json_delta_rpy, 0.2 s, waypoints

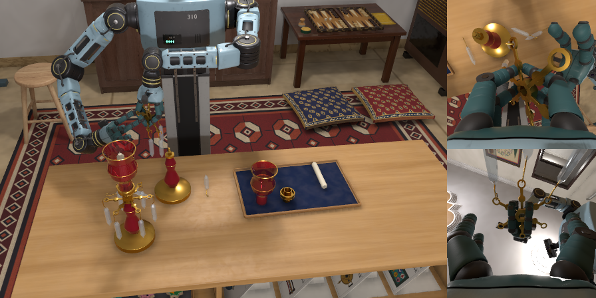R 392 -188 241, 15 86 49, -94 27 -19, 112, tips 19 -75 125, 19 75 126, -19 75 126, -19 -75 126. L 407 -135 253, 16 -14 -98, -23 -97 10, 0, tips 19 6 128, 19 -4 128, -19 -4 128, -19 6 129. Base. Camera 1660 -7 1118, -78 8 -62, 10 100 1

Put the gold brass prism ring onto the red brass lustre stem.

{"right": {"position": {"x": 0.9, "y": 3.4, "z": 1.9}, "rotation": {"roll": -0.1, "pitch": 0.0, "yaw": 0.0}, "index": {"index_x": 0.0, "index_y": 0.1, "index_z": 0.0}, "middle": {"middle_x": 0.0, "middle_y": 0.1, "middle_z": -0.4}, "ring": {"ring_x": 0.0, "ring_y": -0.1, "ring_z": -0.1}}, "left": {"position": {"x": 0.2, "y": -0.1, "z": 0.2}, "thumb": {"thumb_x": 0.0, "thumb_y": -12.6, "thumb_z": -6.8}, "index": {"index_x": 0.0, "index_y": 19.6, "index_z": -12.1}, "middle": {"middle_x": 0.0, "middle_y": 20.6, "middle_z": -12.9}, "ring": {"ring_x": 0.0, "ring_y": -22.5, "ring_z": -13.9}}, "base": {"forward": 0.1, "left": -0.1, "turn_left": 0.0}}
